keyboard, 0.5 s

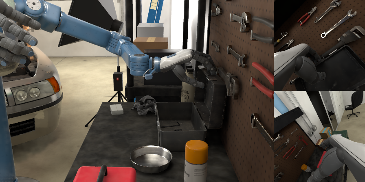R -251 92 742, 83 51 25, 20 15 -97, 136, tips 21 -16 175, 30 148 177, 6 149 178, -18 150 173, -40 147 146. L 277 340 1225, 79 61 -2, -61 79 2, 46, tips 21 -34 177, 30 -101 179, 5 -101 179, -18 -99 173, -39 -102 155. Camera 596, 0 31 95, 100 1 0

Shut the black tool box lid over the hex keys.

L> a64 f4 l4 z3 thumb 0 4 0 index 0 -2 -1 middle 1 -3 -1 ring 0 -4 0 little 0 -5 0
